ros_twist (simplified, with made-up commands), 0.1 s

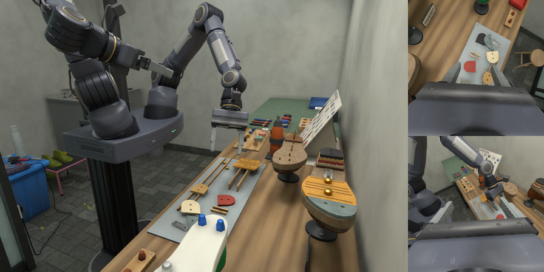R 317 -221 1203, 35 85 -41, 90 -42 -11, 110. L 486 -129 961, 8 -53 -84, -94 -33 12, 71. Base. Camera 728 -788 1249, -41 85 -33, 90 43 -2

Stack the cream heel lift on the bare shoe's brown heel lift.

right_twist: {linear: {x: 0.000, y: 0.000, z: 0.000}, angular: {x: 0.00, y: 0.00, z: 0.00}}
right_gripper: {position: 0.110}
left_twist: {linear: {x: -0.102, y: -0.149, z: -0.135}, angular: {x: -0.08, y: 0.08, z: 0.22}}
left_gripper: {position: 0.071}
cmd_vel: {linear: {x: 0.000, y: 0.000}, angular: {z: 0.00}}
